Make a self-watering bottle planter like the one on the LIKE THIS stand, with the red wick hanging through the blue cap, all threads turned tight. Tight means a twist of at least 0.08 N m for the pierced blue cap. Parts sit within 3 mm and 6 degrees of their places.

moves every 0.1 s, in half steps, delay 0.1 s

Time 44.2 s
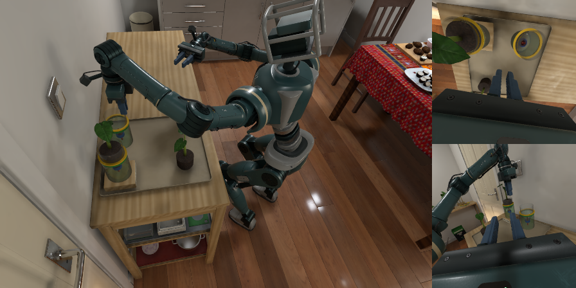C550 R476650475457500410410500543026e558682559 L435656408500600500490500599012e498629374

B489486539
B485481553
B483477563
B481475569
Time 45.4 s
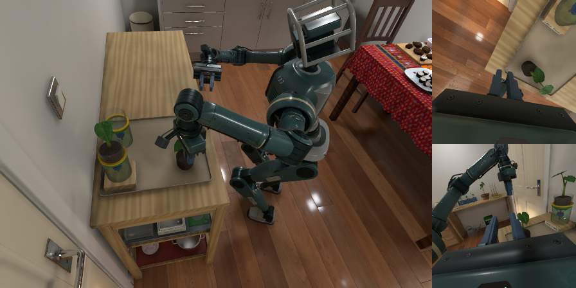C550 R504650437496500400400499504026e546682547 L494656360500600500451500587012e563629354

hold
hold
hold
hold
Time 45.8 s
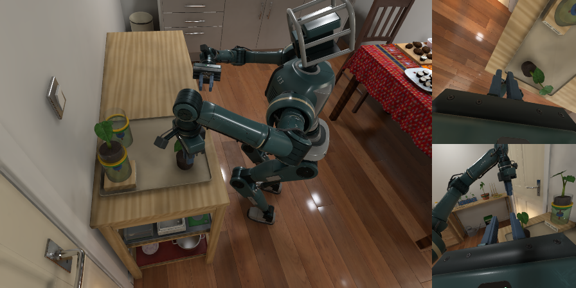C550 R503650438496500400400500504026e546682547 L493656360500600500451500587012e563629354

L502484502504494502514e505486507
L505476507510486505500e515476509
L513508513525468508500e539494491
L518552520539452509500e565518472
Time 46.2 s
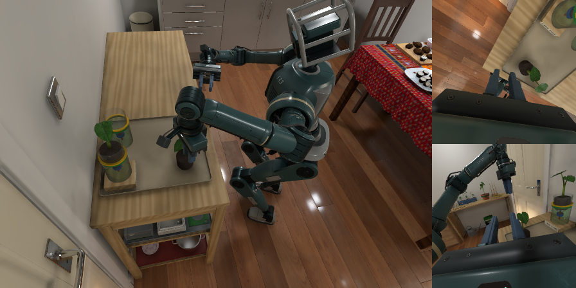C550 R503650438496500400400500504026e546682547 L494655361496600509441491580026e567627354

L520578522549442508500e574540462
L518580526554440505500e572554462
L516580527556442499500e565552470
L513578531559444493500e560542479
